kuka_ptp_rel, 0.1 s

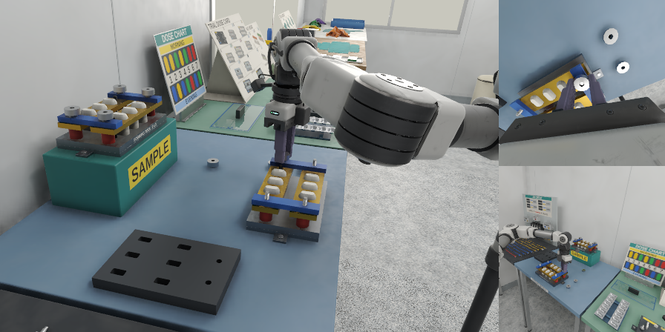R joints -46 100 82 120 78 92 -54, 639 -109 78, 0 0 -100, -37 -93 0, 25. Torso joints 596. Base. Camera 596 683 429, 13 -89 -44, -99 -16 4

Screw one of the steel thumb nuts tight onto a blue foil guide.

PTP_REL {A1 0.09, A2 -0.77, A3 -0.43, A4 0.00, A5 0.43, A6 0.73, A7 11.83}
GRIP(0.3)
